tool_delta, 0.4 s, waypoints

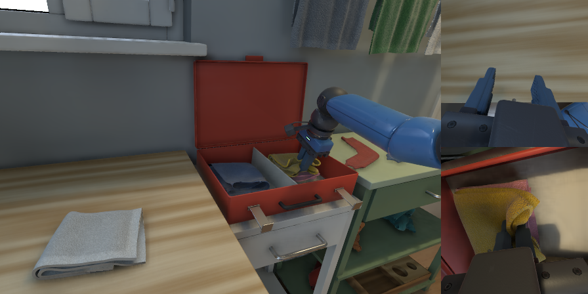R 272 352 683, -10 96 26, 33 28 -90, 9. L -157 223 19, -33 81 49, 95 29 15, 55. Base. Camera 1103, 2 41 91, 100 -5 0

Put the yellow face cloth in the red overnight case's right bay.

R500511495499500500534 L500500500
